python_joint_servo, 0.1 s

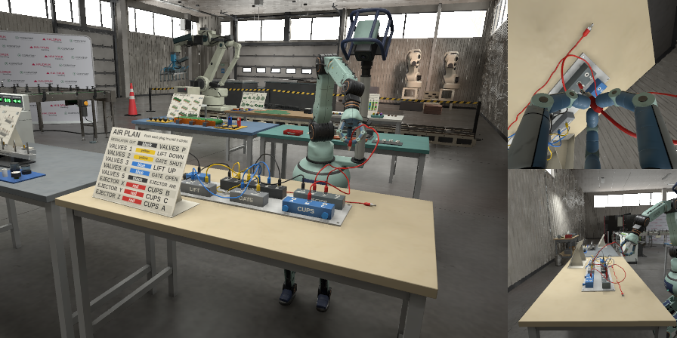R joints -32 3 103 -22 38 30, 469 245 243, 48 12 -87, 84 22 50, 12, tips 0 -12 132, 13 7 133, -13 7 133. Torso joints 218. Base. Camera 1960 480 510, -88 -39 -25, -41 91 3
arm.servo_j([-0.565, 0.050, 1.803, -0.383, 0.670, 0.522])
arm.gripper.move(0.012)
arm.move_thumb(0.000, -0.012, 0.132)
arm.move_index(0.013, 0.007, 0.133)
arm.move_middle(-0.013, 0.007, 0.133)
torso.move(0.218)
base.move(0.000, 0.000, 0.000)

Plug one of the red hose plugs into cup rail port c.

arm.servo_j([-0.556, 0.058, 1.794, -0.370, 0.669, 0.506])
arm.gripper.move(0.000)
arm.move_index(0.002, 0.005, 0.126)
arm.move_middle(-0.002, 0.006, 0.126)
base.move(0.021, -0.006, 0.000)
